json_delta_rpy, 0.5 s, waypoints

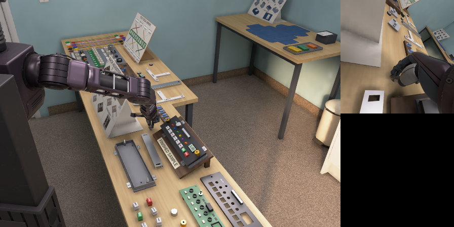R 516 -361 783, 0 0 -100, 100 0 0, 1, tips 13 32 104, 21 43 105, 6 48 106, -8 34 48, -17 32 45. Base. Camera -726 -620 1707, 83 10 -55, 12 -99 0

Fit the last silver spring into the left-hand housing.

{"arm": {"position": {"x": 0.5, "y": 0.5, "z": 188.2}, "grip": 0.00, "thumb": {"thumb_x": 1.0, "thumb_y": 8.6, "thumb_z": -2.9}, "index": {"index_x": -1.4, "index_y": -4.2, "index_z": -1.6}, "middle": {"middle_x": -0.2, "middle_y": -4.5, "middle_z": -2.1}, "ring": {"ring_x": -0.1, "ring_y": 0.2, "ring_z": -0.4}, "little": {"little_x": 0.0, "little_y": 0.6, "little_z": -0.4}}, "base": {"forward": -0.1, "left": -0.1, "turn_left": 0.0}}
